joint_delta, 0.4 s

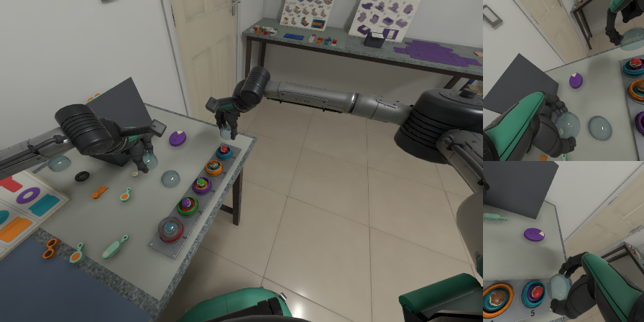R joints 87 41 -87 92 -121 55 -140, 605 -102 91, 0 0 -100, 94 34 0, 48, tips 15 13 125, 24 76 126, 6 76 125, -10 41 59, -22 41 53. L joints 73 52 -75 116 42 -75 64, 525 144 94, 0 1 -100, -100 2 0, 48, tips 15 -15 124, 24 -78 126, 6 -77 125, -10 -42 59, -22 -41 53. Torso joints 240. Base. Head -14 42. Camera 139 -22 488, 62 -18 -76, -24 -97 3

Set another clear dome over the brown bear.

R500500500500500500500485t501507499i499496500m500498499r500500501l500500500 L500499500500499500500485t500494499i499503499m500503500r500500500l500500500 B508497480
